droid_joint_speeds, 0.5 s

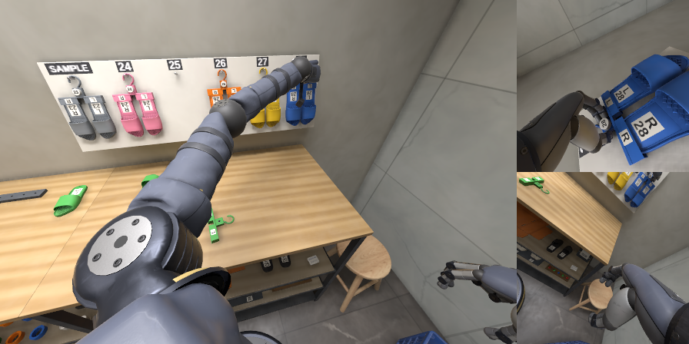R joints 101 59 -101 120 94 -49 1, 462 -138 133, 0 0 -100, 50 87 0, 62, tips 15 8 124, 23 85 125, 6 85 125, -10 40 66, -21 39 60. L joints 99 41 -82 40 43 -35 -40, 811 558 366, 46 84 -27, -88 48 0, 22, tips 15 -27 124, 23 -65 125, 5 -64 124, -10 -43 56, -22 -42 51. Torso joints 666. Base. Head 48 40. Camera 107 63 537, 51 57 -64, 74 -67 0

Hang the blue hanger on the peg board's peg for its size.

[0.00, 0.00, 0.00, 0.00, 0.00, 0.00, 0.00, 0.36, 0.000, 0.000, 0.000, 0.000, 0.000, 0.000, 0.000, 0.000, 0.000, 0.000, 0.000, 0.000, 0.000, 0.000, 0.000, 0.00, -0.01, 0.00, -0.02, 0.01, 0.01, -0.02, 0.63, -0.004, 0.050, 0.011, 0.003, -0.036, 0.006, 0.000, -0.031, 0.007, 0.000, 0.002, 0.004, 0.000, 0.001, 0.004, 0.000, 0.000, 0.000, 0.000, 0.00, 0.00]
